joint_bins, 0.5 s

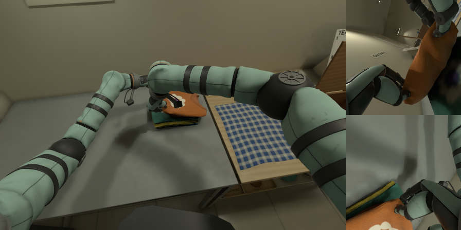R joints 95 11 -86 66 100 -71 -22, 518 112 134, 51 -33 -80, -25 83 -50, 2, tips 13 32 104, 17 47 105, 2 47 104. L joints 42 26 -10 69 99 -59 -61, 647 151 133, 52 -32 -79, -26 83 -50, 0, tips 12 -35 102, 17 -48 105, 1 -48 105. Torso joints 275. Base. Head 8 46. Camera 122 13 596, 62 10 -78, 14 -99 -1

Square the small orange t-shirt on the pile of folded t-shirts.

123 106 124 103 122 130 126 0 128 128 128 128 128 128 128 128 128 119 127 138 118 145 123 103 0 128 128 128 128 128 128 128 128 128 128 128 128 128 128 128
